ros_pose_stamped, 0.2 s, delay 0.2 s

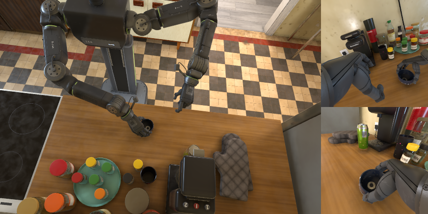R 496 288 36, -26 51 -82, 89 46 0, 63, tips 13 1 104, 18 77 105, 3 77 105, -10 73 102, -24 72 92. L 435 407 185, 22 -40 -89, -97 -13 -18, 37, tips 13 -5 94, 13 -73 95, 5 -37 62, -8 -34 55, -18 -33 50. Camera 826 325 962, -43 2 -90, -10 99 7
right_pose: {position: {x: 0.4961, y: 0.2877, z: 0.0360}, orientation: {x: -0.495, y: -0.816, z: -0.155, w: 0.254}}
right_gripper: {position: 0.0630}
right_thumb: {thumb_x: 0.0125, thumb_y: 0.0013, thumb_z: 0.1040}
right_index: {index_x: 0.0177, index_y: 0.0770, index_z: 0.1050}
right_middle: {middle_x: 0.0032, middle_y: 0.0768, middle_z: 0.1054}
right_ring: {ring_x: -0.0104, ring_y: 0.0735, ring_z: 0.1023}
right_little: {little_x: -0.0235, little_y: 0.0723, little_z: 0.0919}
left_pose: {position: {x: 0.4351, y: 0.4071, z: 0.1846}, orientation: {x: 0.719, y: -0.654, z: 0.222, w: 0.077}}
left_gripper: {position: 0.0368}
left_thumb: {thumb_x: 0.0127, thumb_y: -0.0053, thumb_z: 0.0943}
left_index: {index_x: 0.0125, index_y: -0.0727, index_z: 0.0953}
left_middle: {middle_x: 0.0054, middle_y: -0.0367, middle_z: 0.0620}
left_ring: {ring_x: -0.0079, ring_y: -0.0335, ring_z: 0.0552}
left_little: {little_x: -0.0180, little_y: -0.0326, little_z: 0.0502}

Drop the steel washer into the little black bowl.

right_pose: {position: {x: 0.5007, y: 0.2777, z: 0.0539}, orientation: {x: -0.495, y: -0.816, z: -0.156, w: 0.254}}
right_gripper: {position: 0.0728}
right_thumb: {thumb_x: 0.0128, thumb_y: -0.0059, thumb_z: 0.1040}
right_index: {index_x: 0.0177, index_y: 0.0847, index_z: 0.1050}
right_middle: {middle_x: 0.0032, middle_y: 0.0843, middle_z: 0.1054}
right_ring: {ring_x: -0.0104, ring_y: 0.0820, ring_z: 0.1023}
right_little: {little_x: -0.0237, little_y: 0.0811, little_z: 0.0893}
left_pose: {position: {x: 0.4350, y: 0.4067, z: 0.1848}, orientation: {x: 0.719, y: -0.654, z: 0.222, w: 0.077}}
left_gripper: {position: 0.0366}
left_thumb: {thumb_x: 0.0125, thumb_y: -0.0051, thumb_z: 0.0944}
left_middle: {middle_x: 0.0054, middle_y: -0.0367, middle_z: 0.0621}
left_little: {little_x: -0.0179, little_y: -0.0328, little_z: 0.0499}
